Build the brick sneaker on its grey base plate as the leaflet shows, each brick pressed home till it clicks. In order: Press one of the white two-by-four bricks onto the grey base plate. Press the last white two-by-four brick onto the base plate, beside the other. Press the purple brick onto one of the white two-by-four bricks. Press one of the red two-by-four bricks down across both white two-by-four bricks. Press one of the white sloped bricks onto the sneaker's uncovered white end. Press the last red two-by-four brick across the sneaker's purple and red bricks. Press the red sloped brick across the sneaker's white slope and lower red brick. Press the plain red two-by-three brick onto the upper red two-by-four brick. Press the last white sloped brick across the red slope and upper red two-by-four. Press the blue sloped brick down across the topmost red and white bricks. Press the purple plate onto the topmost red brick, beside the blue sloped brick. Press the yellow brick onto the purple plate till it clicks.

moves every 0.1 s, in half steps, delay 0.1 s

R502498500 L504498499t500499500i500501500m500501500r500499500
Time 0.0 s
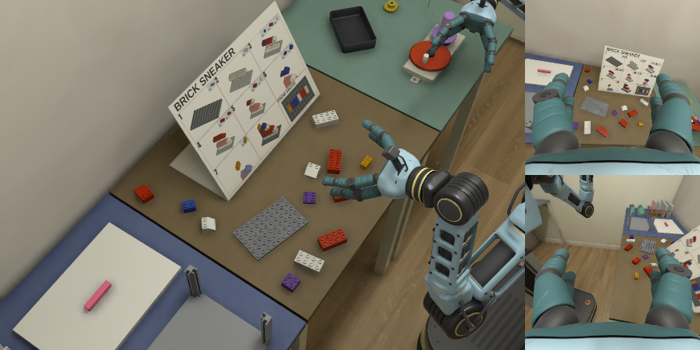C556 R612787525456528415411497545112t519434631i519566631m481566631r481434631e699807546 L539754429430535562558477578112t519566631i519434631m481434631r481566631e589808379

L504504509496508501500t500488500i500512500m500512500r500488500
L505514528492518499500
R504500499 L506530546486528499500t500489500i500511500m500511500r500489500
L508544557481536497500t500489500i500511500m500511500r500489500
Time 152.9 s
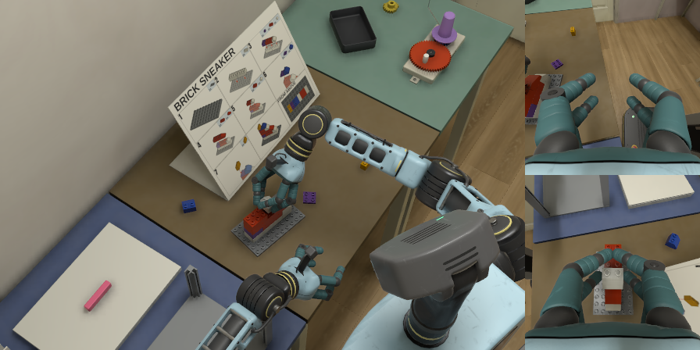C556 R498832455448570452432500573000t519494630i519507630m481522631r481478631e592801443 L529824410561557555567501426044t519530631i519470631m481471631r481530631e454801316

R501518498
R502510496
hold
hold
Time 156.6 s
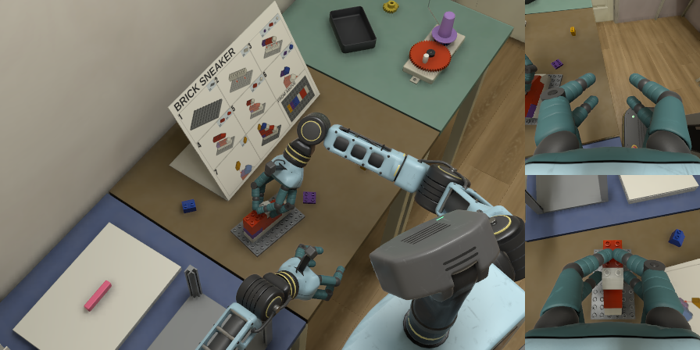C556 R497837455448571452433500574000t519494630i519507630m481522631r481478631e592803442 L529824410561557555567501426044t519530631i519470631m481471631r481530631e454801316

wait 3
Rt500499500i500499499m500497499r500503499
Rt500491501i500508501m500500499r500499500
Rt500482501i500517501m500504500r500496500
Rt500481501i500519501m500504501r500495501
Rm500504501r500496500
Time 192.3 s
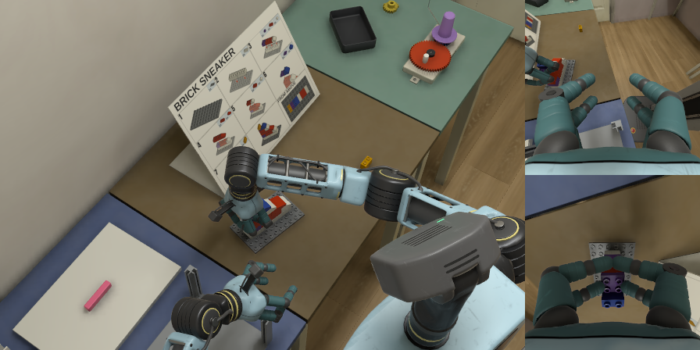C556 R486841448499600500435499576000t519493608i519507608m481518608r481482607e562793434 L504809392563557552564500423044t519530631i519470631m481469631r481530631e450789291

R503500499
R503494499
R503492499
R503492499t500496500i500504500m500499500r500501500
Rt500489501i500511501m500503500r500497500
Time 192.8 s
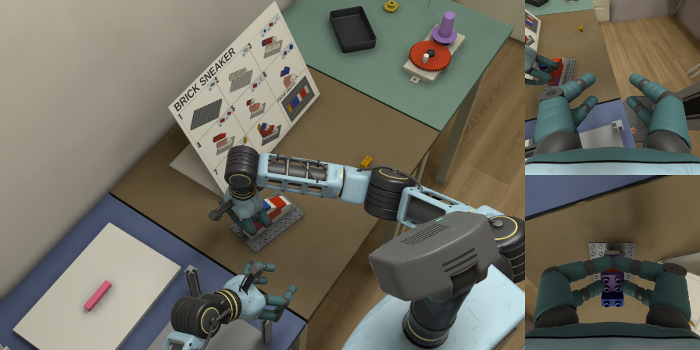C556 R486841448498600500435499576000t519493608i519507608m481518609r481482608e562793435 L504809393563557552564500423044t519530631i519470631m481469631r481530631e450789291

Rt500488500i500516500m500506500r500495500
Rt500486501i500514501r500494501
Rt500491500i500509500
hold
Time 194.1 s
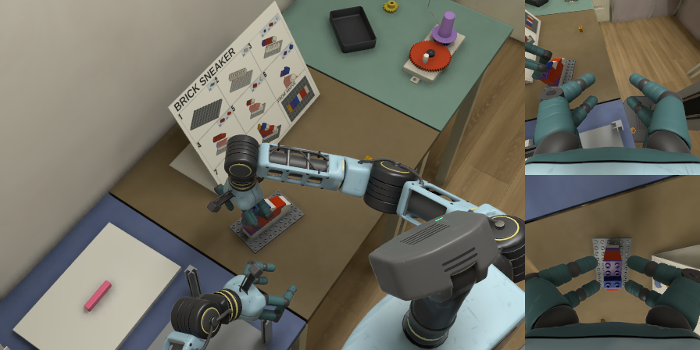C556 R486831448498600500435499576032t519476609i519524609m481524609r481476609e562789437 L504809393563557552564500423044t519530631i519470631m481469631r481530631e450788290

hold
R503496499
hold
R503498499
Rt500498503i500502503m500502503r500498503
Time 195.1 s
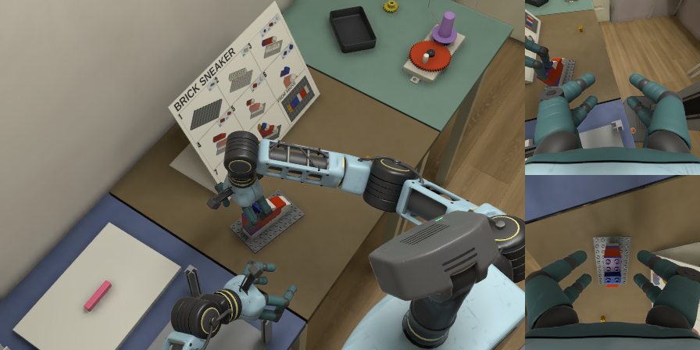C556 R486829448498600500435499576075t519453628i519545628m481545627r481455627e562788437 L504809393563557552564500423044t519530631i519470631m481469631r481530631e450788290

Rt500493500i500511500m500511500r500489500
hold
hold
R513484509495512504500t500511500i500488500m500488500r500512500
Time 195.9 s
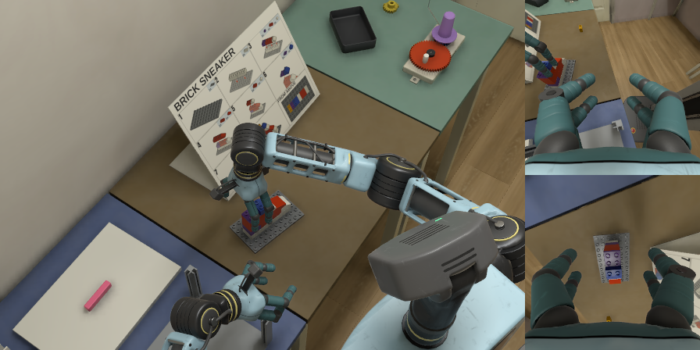C556 R489826451494600497443499582093t519446631i519555631m481554631r481445631e566789439 L504809393563557552564500423044t519530631i519470631m481469631r481530631e450788290

R576480553489542521500t500511500i500489500m500488500r500511500
R583486557490542520500t500512500i500488500m500488500r500512500
R588492561492542520500t500512500i500488500m500488500r500511500
R591496563493542521500t500512500i500488500m500488500r500511500
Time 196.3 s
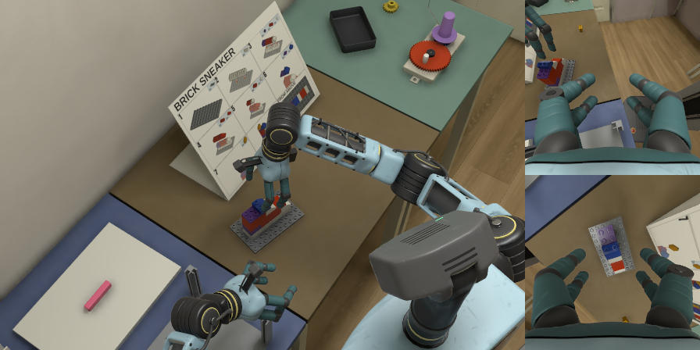C556 R500822459480598494464499593069t519458631i519543631m481542631r481457631e580795444 L504809393563557552564500423044t519530631i519470631m481469631r481530631e450788290

R596500563495542522500t500505500i500495500m500495500r500510500
R597504564495542522500t500504500i500495500m500495500r500505500
R600508563497542523500t500501500i500499500m500499500r500501500
R599510565500542522500t500505499i500492499m500493499r500505499e616510486
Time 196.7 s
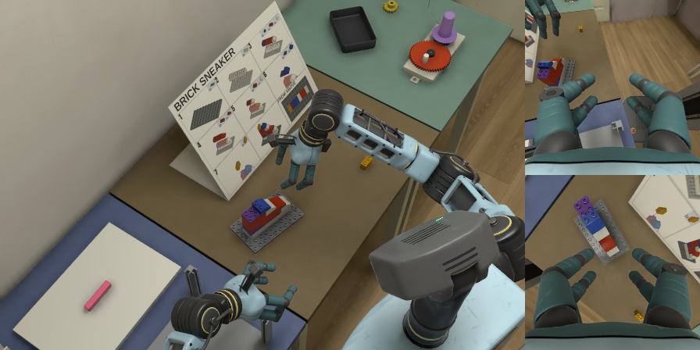C556 R515822470466594496487499599049t519468631i519534631m481533631r481468631e598800445 L504809393563557552564500423044t519530631i519470631m481469631r481530631e450788290

R600512563500542522500t500501500i500497500m500498500r500502500
R600516563502542522500t500504499i500494499m500494499r500507499
R599520561504542522500t500499500i500501500m500501500r500501500
R597526560504542522500i500501500r500499500
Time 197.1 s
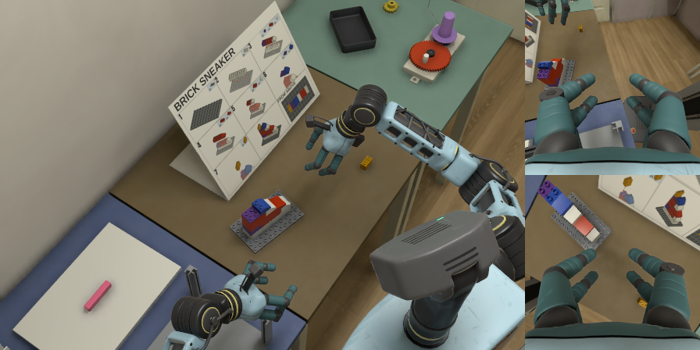C556 R530824481454589505512500599042t519471631i519529631m481529631r481470631e618802442 L504809393563557552564500423044t519530631i519470631m481469631r481530631e450788290

R594530558507542522500r500498500
R591536554507542522500
R588544552510542521500
R582554547512542520500
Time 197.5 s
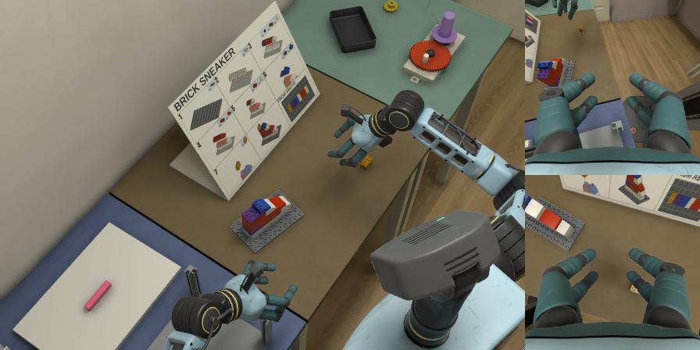C556 R546828491446582520535500594043t519471631i519530631m481530631r481470631e634802434 L504809393563557552564500423044t519530631i519470631m481469631r481530631e450788291

R574564543512542520500
R560568531511538517500
R544566520510530512500
R526548511508520506500
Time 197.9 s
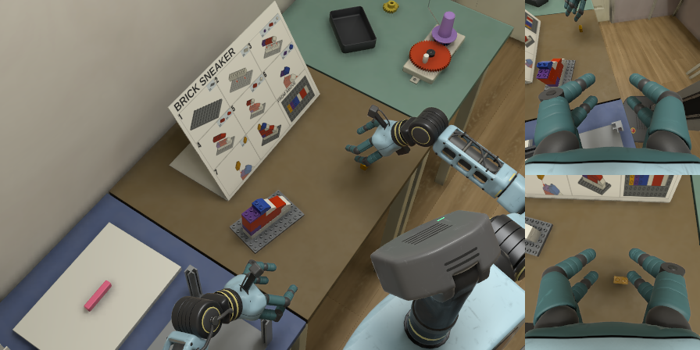C556 R558838499443574537555501583043t519470631i519530631m481530631r481470631e642805424 L504809393563557552564500423044t519530631i519470631m481469631r481530631e450788291

R512526504
hold
hold
hold
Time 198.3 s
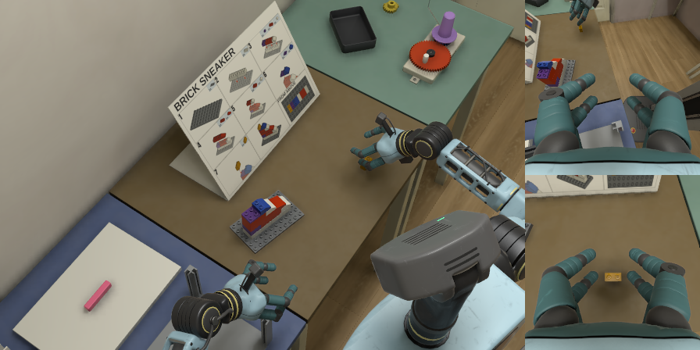C556 R561844501445571544562500578043t519470631i519530631m481530631r481470631e642809419 L504809393563557552564500423044t519530631i519470631m481469631r481530631e450788291

hold
hold
hold
R497498496
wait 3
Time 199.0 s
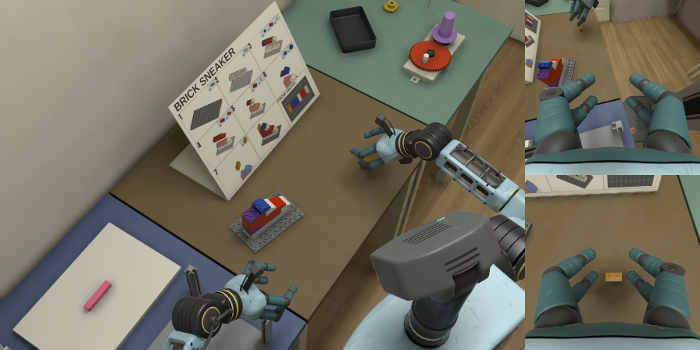C556 R561844501445571544562500578043t519470631i519530631m481530631r481470631e642809419 L504809393563557552564500423044t519530631i519470631m481469631r481530631e450788291

hold
R502522501499500502500
R505542503t500504500i500495500m500495500r500505500
R505554503
R504550502t500504500
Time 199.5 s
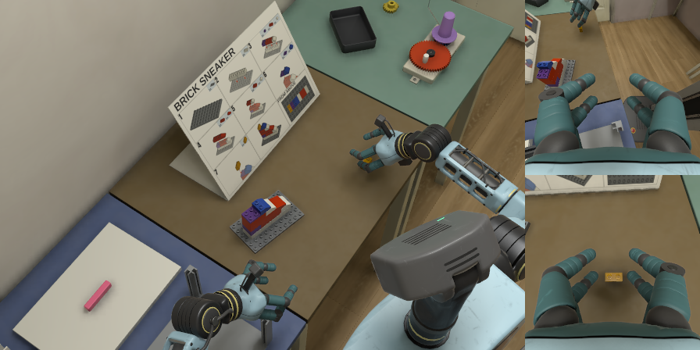C556 R561847501445571544562500578042t519471631i519529631m481529631r481471631e642810419 L504809393563557552564500423044t519530631i519470631m481469631r481530631e450788291

R501534498t500504500i500495500m500496500r500505500
R501518498t500504500i500495500m500496500r500505500
R501506498t500504500i500495500m500496500
Rt500504500i500495500m500496500r500504500
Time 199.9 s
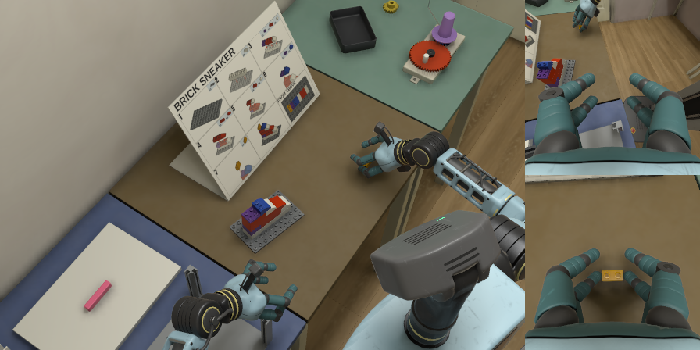C556 R561853501444571544562501578031t519476631i519523631m481524631r481477631e640811418 L504809393563557552564500423044t519530631i519470631m481469631r481530631e450788291

Rt500504500i500495500m500501500r500499500
Rt500504500i500495500m500501500r500499500
Rt500504500i500495500
Rt500504500i500495500
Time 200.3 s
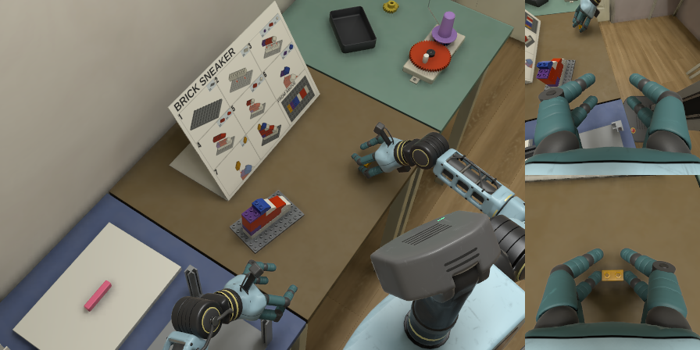C556 R561854501445571544562500578020t519481631i519518631m481524631r481477631e640811418 L504809393563557552564500423044t519530631i519470631m481469631r481530631e450788291

Rt500504500i500495500
Rt500504500i500495500
Rt500504500i500495500
Rt500504500i500495500
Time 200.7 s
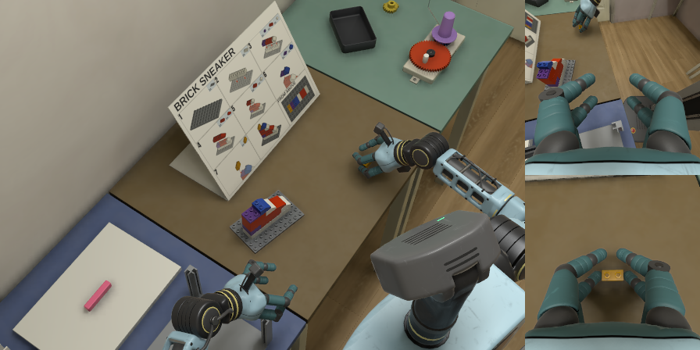C556 R561854501445571544562500578010t519486631i519512631m481524631r481476631e640811418 L504809393563557552564500423044t519530631i519470631m481469631r481530631e450788291

Rt500504500i500495500
Rt500504500i500495500
Rt500504500i500496500
R501494498t500504500
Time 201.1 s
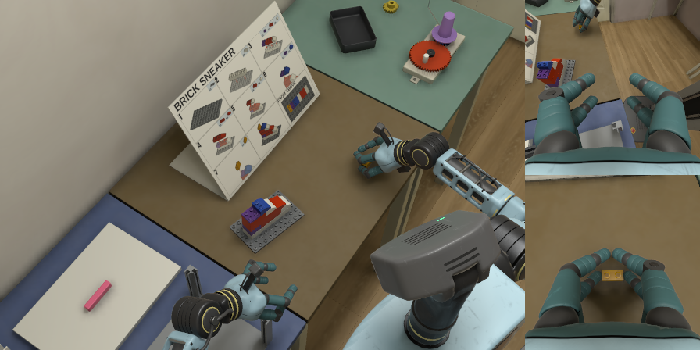C556 R561854501445571544562500578000t519491631i519507631m481524631r481476631e640811418 L504809393563557552564500423044t519530631i519470631m481469631r481530631e450788291

R501476498i500499500r500501500
R501456498t500506497i500489495m500489497r500512497
R501444498t500503500i500498500m500495500r500505500
R501442498t500501500i500498499m500499500r500501500
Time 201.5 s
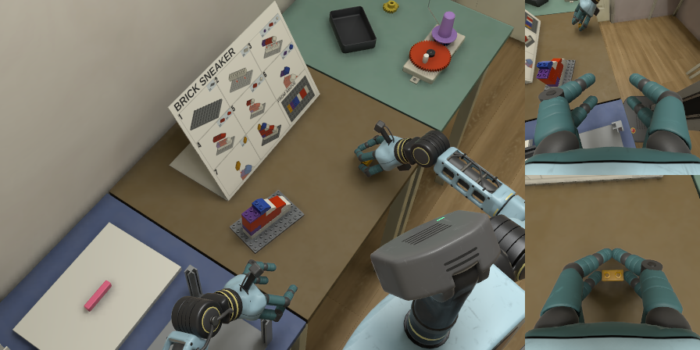C556 R561851501445571544563501578000t519493631i519506631m481523631r481478631e641811418 L504809393563557552564500423044t519530631i519470631m481469631r481530631e450788291

R501458498t500503499i500494498m500496499r500504499
hold
hold
Ri500494497
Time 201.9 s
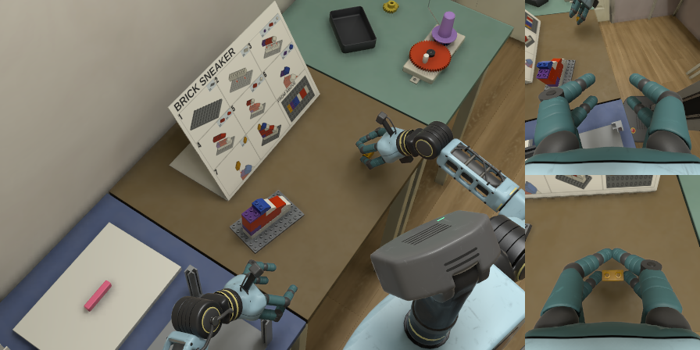C556 R561844501445571544563500578000t519493631i519506632m481523631r481478631e642809419 L504809393563557552564500423044t519530631i519470631m481469631r481530631e450788291

R499496497
Ri500495497
hold
R499496497500498500500
R492474494500488500500
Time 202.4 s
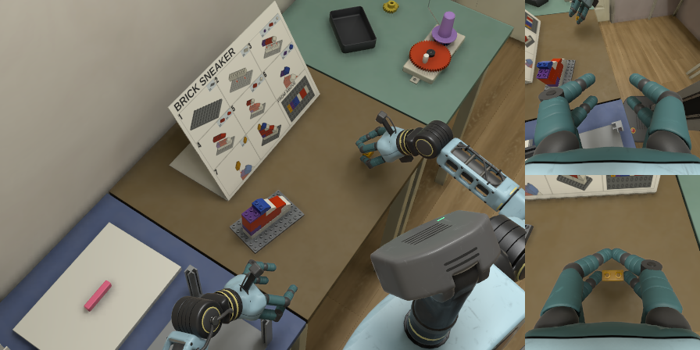C556 R561843501445571544562500578000t519493631i519506631m481523631r481478631e642809419 L504809393563557552564500423044t519530631i519470631m481469631r481530631e450788291

R481448485500478500500i500495498
R463430472502466501500t500502499
R448424462502460501500
R432428449502456501500i500496498
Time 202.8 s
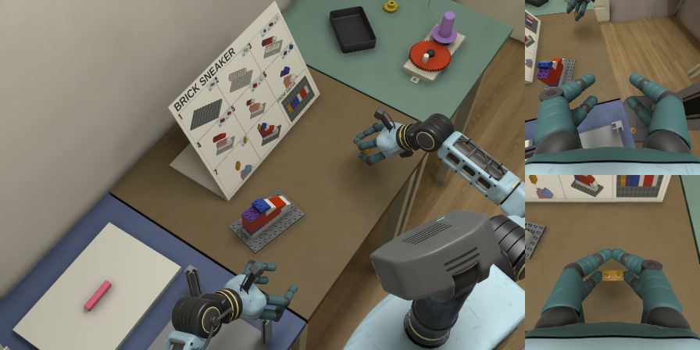C556 R558837499441571538554500584000t519493631i519506631m481523631r481478631e643806422 L504809393563557552564500423044t519530631i519470631m481469631r481530631e450788291

R421436443500454500500
R413444437499452502500
R408452434499452502500
R404460430501452503500
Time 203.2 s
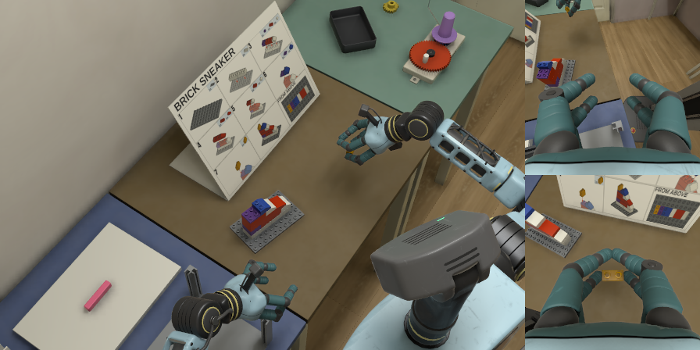C556 R546826491433570523532500595000t519493631i519506631m481523631r481478631e639803428 L504809393563557552564500423044t519530631i519470631m481469631r481530631e450788291

R402464429501452503500
R398470427501452503500
R397474426501452503500
R395480425499452502500
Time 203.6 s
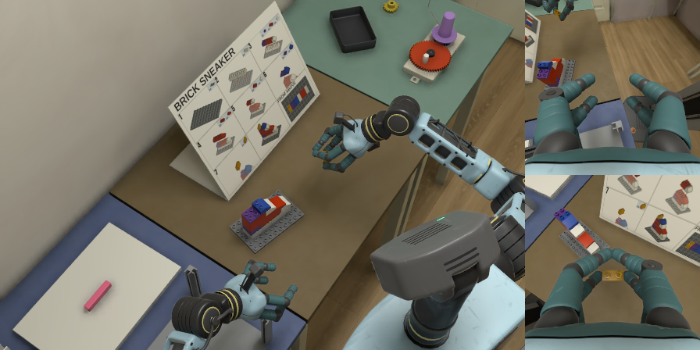C556 R530820479429570505506500600000t519493631i519506631m481523631r481478631e630804435 L504809393563557552564500423044t519530631i519470631m481469631r481530631e450788291

R397482426499452502500
R398486427501454503500
R402490429501454503500
R404496430501454503500t500502499
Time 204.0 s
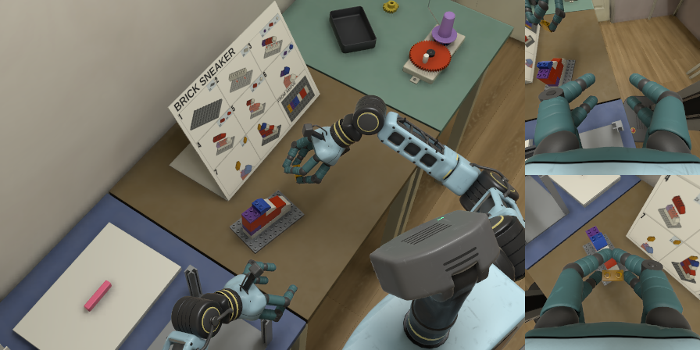C556 R513818467430570485479500598000t519493631i519506631m481523631r481478631e614806439 L504809393563557552564500423044t519530631i519470631m481469631r481530631e450788291

R409502432500454500500
R413510437502454501500
R422518442502454501500
R437528452501458503500
